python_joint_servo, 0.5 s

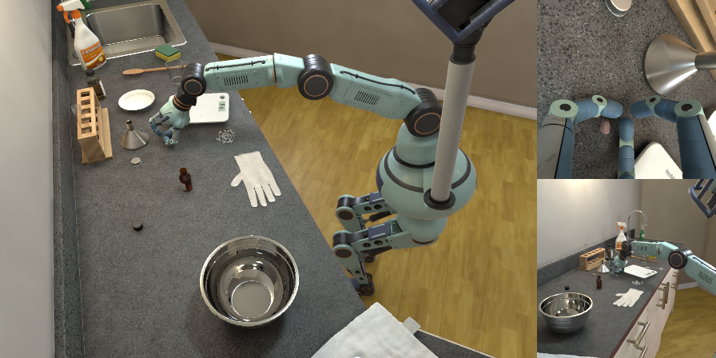R joints -14 53 33 -3 52 63, 773 187 15, 52 12 -85, 59 -77 25, 12, tips 0 -14 133, 12 7 133, -12 7 132. Torso joints 161. Camera 231 1058 838, 15 -67 -73, -98 -20 -1
arm.servo_j([-0.239, 0.917, 0.571, -0.053, 0.905, 1.094])
arm.gripper.move(0.012)
arm.move_thumb(0.000, -0.014, 0.133)
arm.move_index(0.012, 0.007, 0.133)
arm.move_middle(-0.012, 0.007, 0.132)
torso.move(0.161)

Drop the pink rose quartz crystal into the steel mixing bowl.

arm.servo_j([-0.238, 0.922, 0.599, -0.054, 0.872, 1.095])
arm.move_middle(-0.012, 0.007, 0.133)
